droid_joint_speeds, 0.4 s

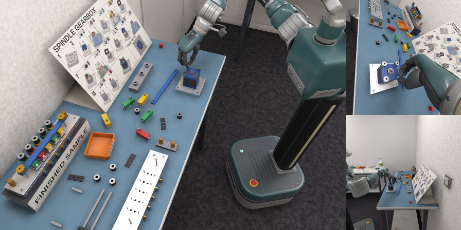R joints 126 67 -118 122 -96 55 -144, 493 -177 118, 0 2 -100, 92 39 1, 8, tips 15 36 124, 24 59 125, 6 59 125, -10 42 57, -22 42 52. Torso joints 603. Base. Camera 713 699 915, -11 -60 -79, -99 17 0

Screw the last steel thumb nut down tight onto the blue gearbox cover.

[0.07, -0.01, -0.12, 0.01, -0.02, -0.06, 0.03, 1.00, 0.000, 0.000, 0.000, 0.000, 0.000, 0.000, 0.000, 0.000, 0.000, 0.000, 0.000, 0.000, 0.000, 0.000, 0.000, -0.001, 0.000, 0.000, 0.000]
